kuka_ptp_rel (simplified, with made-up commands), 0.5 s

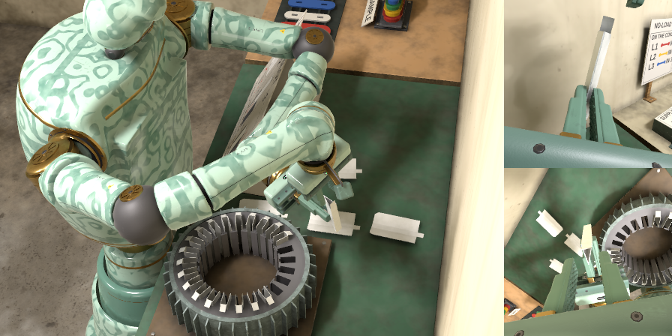R joints 123 29 -98 80 -93 103 -134, 532 -114 382, 5 27 -96, -45 -85 -26, 26. L joints 91 15 -107 115 11 -90 116, 522 -76 282, 89 -45 -2, -45 -86 -25, 6. Torso joints 342. Base. Camera 824 -1023 1448, -30 63 -72, 93 37 -6

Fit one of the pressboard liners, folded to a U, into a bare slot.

R: PTP_REL {A1 -1.10, A2 -0.13, A3 -0.09, A4 0.14, A5 -0.26, A6 -1.01, A7 0.98}
L: PTP_REL {A1 0.01, A2 -0.03, A3 -0.01, A4 -0.07, A5 0.00, A6 0.05, A7 0.00}
L: GRIP(5.0)
